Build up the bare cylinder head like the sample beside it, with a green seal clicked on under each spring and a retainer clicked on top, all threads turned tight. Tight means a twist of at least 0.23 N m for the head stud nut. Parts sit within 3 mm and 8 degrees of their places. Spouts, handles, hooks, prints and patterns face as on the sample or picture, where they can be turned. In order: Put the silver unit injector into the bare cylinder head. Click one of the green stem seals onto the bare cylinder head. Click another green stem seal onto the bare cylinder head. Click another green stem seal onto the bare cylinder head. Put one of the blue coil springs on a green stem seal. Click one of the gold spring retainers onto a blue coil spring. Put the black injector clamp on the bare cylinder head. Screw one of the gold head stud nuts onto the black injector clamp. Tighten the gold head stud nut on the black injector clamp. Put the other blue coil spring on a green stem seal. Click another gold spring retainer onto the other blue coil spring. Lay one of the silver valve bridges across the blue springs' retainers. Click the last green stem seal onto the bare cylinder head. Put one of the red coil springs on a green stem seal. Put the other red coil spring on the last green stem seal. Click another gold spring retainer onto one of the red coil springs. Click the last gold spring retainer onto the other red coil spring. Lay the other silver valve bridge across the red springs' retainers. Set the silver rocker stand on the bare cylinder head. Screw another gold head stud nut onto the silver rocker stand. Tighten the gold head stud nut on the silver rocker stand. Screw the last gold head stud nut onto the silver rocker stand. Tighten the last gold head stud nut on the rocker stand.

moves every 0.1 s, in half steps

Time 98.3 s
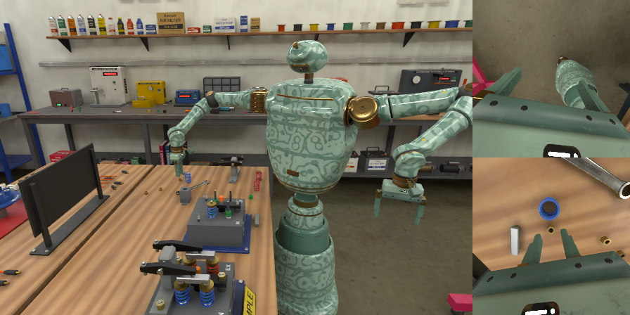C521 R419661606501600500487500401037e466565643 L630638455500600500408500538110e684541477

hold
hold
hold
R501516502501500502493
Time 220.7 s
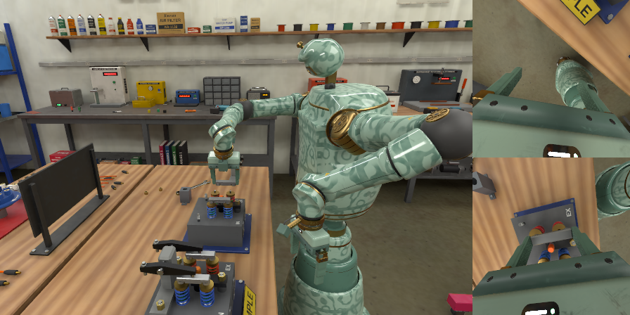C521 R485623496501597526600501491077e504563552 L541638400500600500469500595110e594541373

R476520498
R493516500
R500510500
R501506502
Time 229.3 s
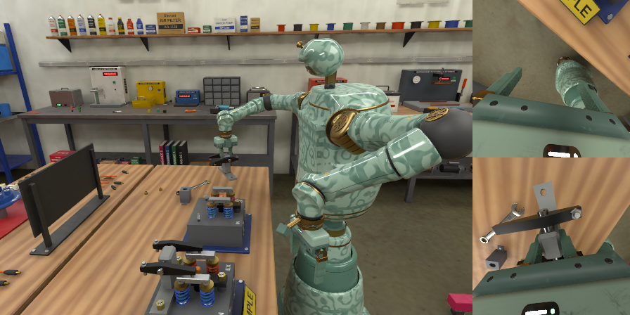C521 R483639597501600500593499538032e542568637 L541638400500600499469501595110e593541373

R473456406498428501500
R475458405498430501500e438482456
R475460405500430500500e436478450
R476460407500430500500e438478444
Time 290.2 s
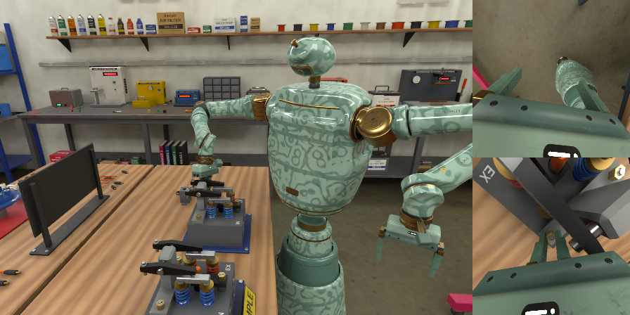C521 R465641506499598481444484419017e456570586 L606638399500600500415500553110e663541411

R499500498498614478500
R499500498498614478500
R499500498496614479500
R499500498496614479500e502506503
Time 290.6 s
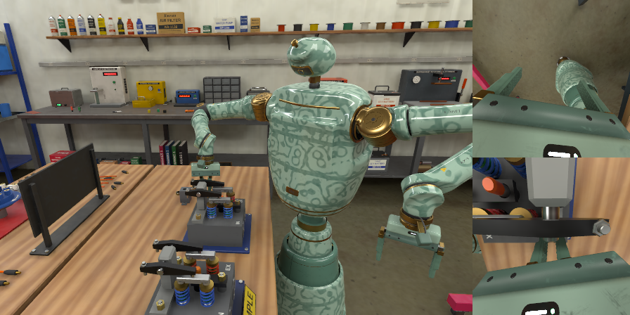C521 R466641506499598481400498496017e457572587 L606638399500600500415500553110e663541411

R499500498498614478500
R499500498497614476500
R499500498497614476500
R499500498497614476500
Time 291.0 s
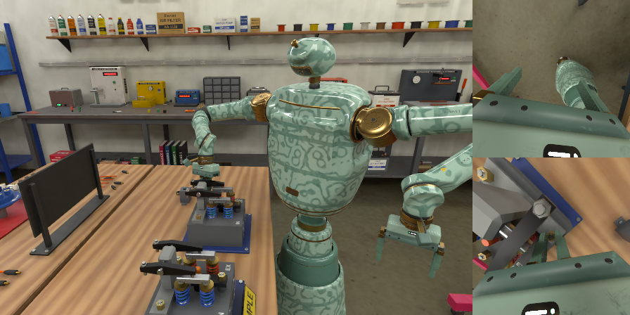C521 R466641506499598481429512570017e458574587 L606638399500600500415500553110e663541412

R499500498497614476500
R499500498497614476500
R500500500498614478500
R500500500496614479500e505508504
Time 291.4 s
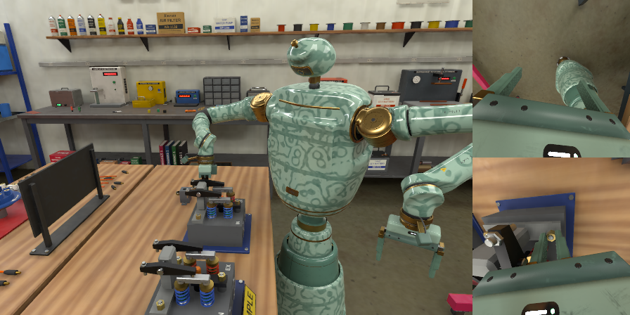C521 R466641506498598482505518598017e459577588 L606638399500600500415500553110e663541412

R500500500495614477500
R500502500495612477500
R500502500497612476500
R499502498498614478500
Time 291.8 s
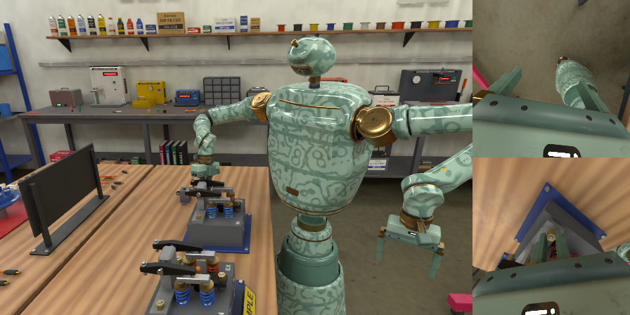C521 R466641506499598481577513562017e460579588 L606638399500600500415500553110e663541411

R499502498498614478500
R499502498498610478500e503510501
R497502499497594480500
R497502499498574485510
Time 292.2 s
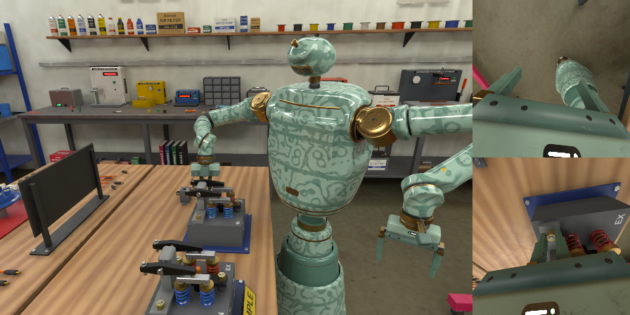C521 R466641506499598481600500495017e460582589 L606638399500600500415500553110e663541411

R497500499499544491508
hold
R501500502500502500500
hold
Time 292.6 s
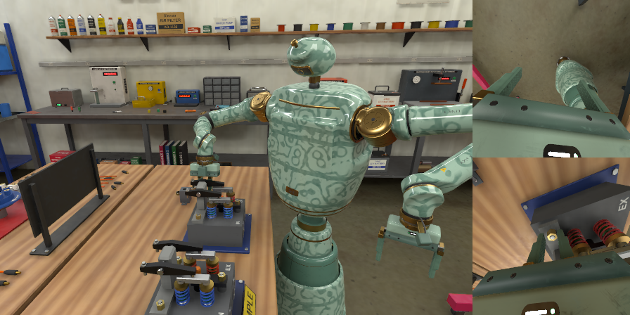C521 R465641506499598481598498482025e461583589 L606638399500600500415500553110e663541412

hold
hold
R500500500501454509500
R502500499502408518500
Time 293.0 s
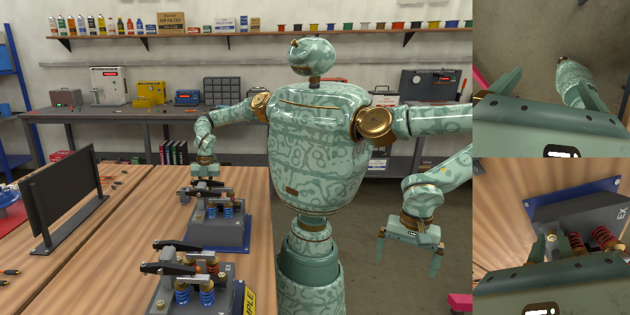C521 R465641506499598481600502503025e461582589 L606638399500600500415500553110e663541412

R500498500502388522500
R500498500502388522500
R500500500502388522500
R500500500502388522500
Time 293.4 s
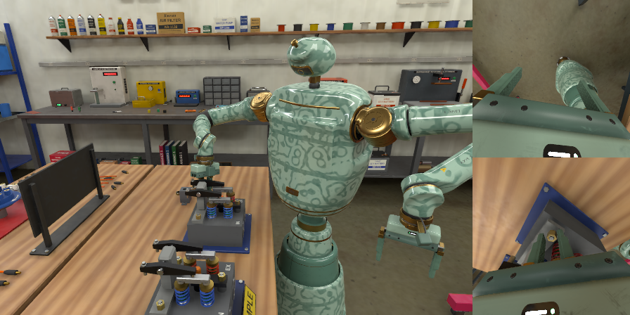C521 R465641506499598481573514567025e460580588 L606638399500600500415500553110e663541411

R500498500500386523500
R500498500500388523500
R500500500502386522500e493482497
R501500502503386524500
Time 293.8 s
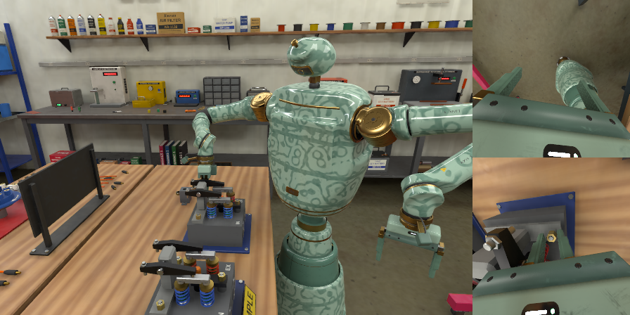C521 R465641506499598481488519597025e459577588 L606638399500600500415500553110e663541411

R500498500502386522500
R503498501502388522500
R502500499502388522500
R500500500500388523500
